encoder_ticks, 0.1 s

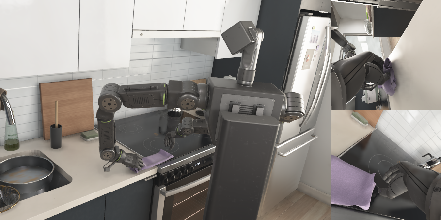R joints 49 -11 -89 66 16 -55 61, 452 237 960, 3 10 -99, 84 53 8, 24, tips 13 21 104, 17 57 105, 3 57 105, -10 58 102, -23 59 92. L joints 23 86 -97 88 17 52 -39, 253 399 923, 68 -25 -69, 27 96 -8, 3, tips 14 -37 100, 17 -53 104, 3 -52 104, -11 -53 102, -23 -55 91. Torso joints 916. Camera -1170 345 1739, 94 -4 -33, 0 -99 11
2611,1921,1039,2801,2229,1427,2746,24,13,21,104,17,57,105,3,57,105,-10,58,102,-23,59,92,2305,3027,949,3053,2242,2639,1603,3,14,-37,100,17,-53,104,3,-52,104,-11,-53,102,-23,-55,91,916

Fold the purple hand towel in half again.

2608,1887,1069,2765,2281,1335,2758,24,13,21,104,17,57,105,3,57,105,-10,57,102,-23,59,92,2305,3026,950,3052,2242,2639,1603,7,13,-32,103,17,-52,104,3,-52,104,-11,-50,102,-23,-52,91,916
